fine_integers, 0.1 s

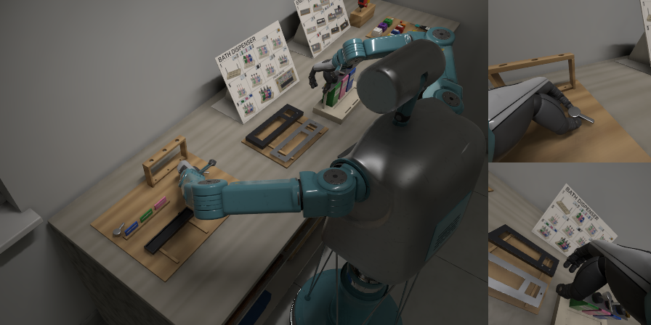R 519 -251 224, 0 0 -100, 100 -1 0, 35, tips 15 22 124, 24 72 125, 7 72 125. L 620 270 30, 14 -58 -80, -98 -17 -4, 9, tips 15 -29 124, 15 -62 125, 7 -45 63. Base. Camera -261 823 1139, 52 -46 -72, -66 -75 1
51871,-25080,22383,22324,22102,-4,3510,1467,2163,12400,2410,7162,12548,663,7185,12486,62020,27011,2963,20332,-17306,7161,912,1513,-2925,12415,1534,-6173,12536,661,-4500,6300,0,0,0

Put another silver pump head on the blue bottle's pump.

51870,-25079,22385,22324,22101,-4,3535,1484,2172,12402,2454,7200,12546,666,7192,12482,62019,27013,2715,20332,-17307,7154,0,1543,-3639,12254,1639,-5364,12316,658,-4502,6290,-5,-20,-1
